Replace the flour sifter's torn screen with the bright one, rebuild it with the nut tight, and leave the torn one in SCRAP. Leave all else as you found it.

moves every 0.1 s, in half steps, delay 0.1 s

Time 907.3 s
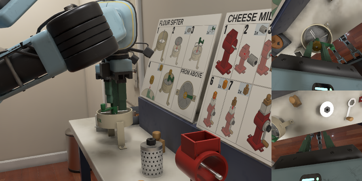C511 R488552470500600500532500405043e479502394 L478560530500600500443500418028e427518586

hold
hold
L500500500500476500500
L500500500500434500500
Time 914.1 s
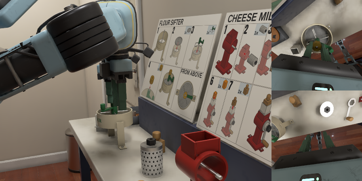C511 R488552470500600500532500405043e479502394 L478560530500600500458500409027e427517586

hold
L500500500498522501500
L500500500498540501500
L500500500500530500500
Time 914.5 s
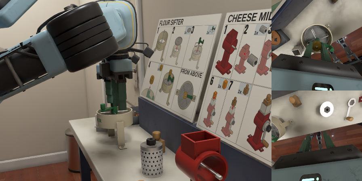C511 R488552470500600500532500405043e479502394 L478560530500600500448500414027e427517586

hold
hold
L500500500500500500512
hold
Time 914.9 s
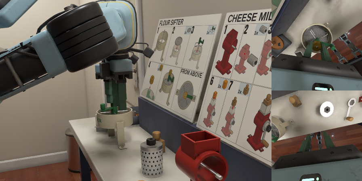C511 R488552470500600500533500405043e479502394 L478560530500600500441500419027e427518586

hold
hold
L500500500500492500500
L500500500500456500500
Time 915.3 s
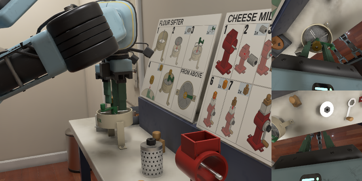C511 R488552470500600500533500405043e479502394 L478560530500600500441500419039e427518586

L500500500500418500500
L500500500500402500500
L500500500502404499500e496488501
L500500500500440500500
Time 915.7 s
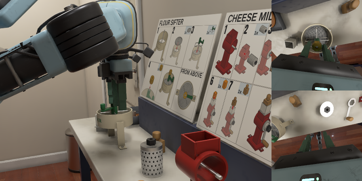C511 R488552470500600500532500405043e479502394 L478560530500600500498500400039e427517586

L500500500500480500500
hold
L500500500500500500461
hold
